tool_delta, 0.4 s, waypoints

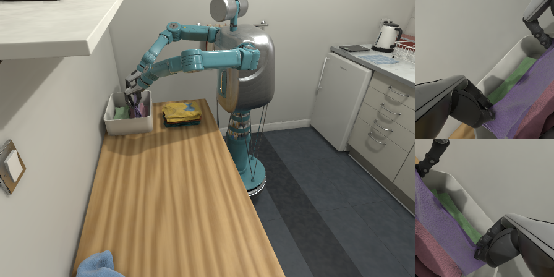R -451 649 1456, -7 100 -3, -93 -8 -35, 1, tips 15 33 124, 22 49 125, 3 50 127. L -397 634 1247, -7 100 -1, 99 7 10, 1, tips 15 -33 125, 21 -50 125, 3 -50 126. Base. Camera 772, 0 56 83, 100 0 0

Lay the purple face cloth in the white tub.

R495539530493500500499t506542479i495472484m503483490 L493456535508500500499t505457478i496529483m503515491 B500500500
